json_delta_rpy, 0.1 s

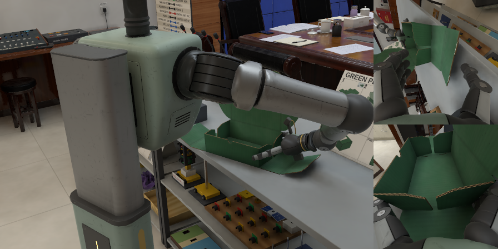R 540 -90 37, -1 92 -39, 100 -1 -4, 126, tips 0 -100 127, 23 99 131, 0 90 136, -23 86 139. L 530 285 77, -1 -85 -53, 1 53 -85, 108, tips 0 64 145, 23 -62 147, 0 -62 147, -23 -62 147. Base. Camera -689 -826 738, 68 62 -38, 65 -75 -7

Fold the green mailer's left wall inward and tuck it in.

{"left": {"position": {"x": -1.2, "y": -4.5, "z": -1.5}, "rotation": {"roll": -0.2, "pitch": 0.1, "yaw": 0.2}}}
